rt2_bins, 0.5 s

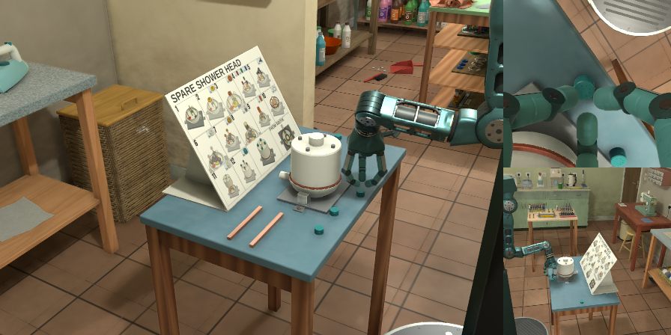R 258 -180 45, -1 0 -100, 27 96 0, 16, tips 0 -17 149, 13 8 148, -14 8 148. Base. Camera 725 985 766, -13 -87 -48, -99 17 -2

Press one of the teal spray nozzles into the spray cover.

0 128 128 126 128 128 128 196 128 122 130 135 132 132 121 132 132 128 128 128
